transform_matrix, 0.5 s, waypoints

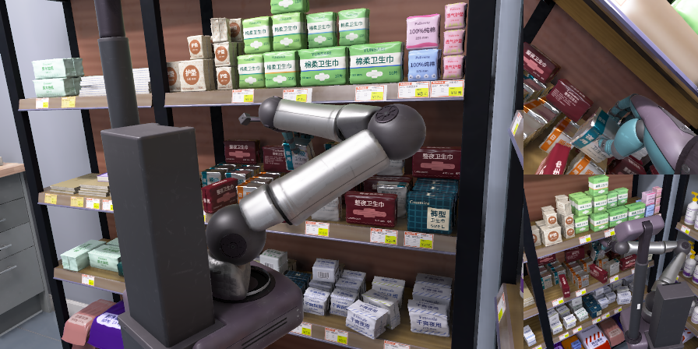R 493 240 1106, 49 21 -84, 75 38 54, 34, tips 16 20 125, 21 68 125, 4 68 125, -12 63 122, -27 64 109. Base. Camera -391 -607 1330, 64 73 -25, 74 -67 -7
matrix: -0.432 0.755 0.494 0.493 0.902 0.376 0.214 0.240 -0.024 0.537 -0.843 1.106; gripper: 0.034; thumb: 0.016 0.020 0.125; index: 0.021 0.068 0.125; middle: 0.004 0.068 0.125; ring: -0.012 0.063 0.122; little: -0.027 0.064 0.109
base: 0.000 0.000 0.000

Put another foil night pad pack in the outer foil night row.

matrix: -0.513 0.764 0.392 0.405 0.855 0.413 0.313 0.440 0.077 0.495 -0.865 1.105; gripper: 0.018; thumb: 0.015 0.024 0.125; index: 0.021 0.067 0.125; middle: 0.004 0.067 0.125; ring: -0.012 0.062 0.122; little: -0.027 0.063 0.109
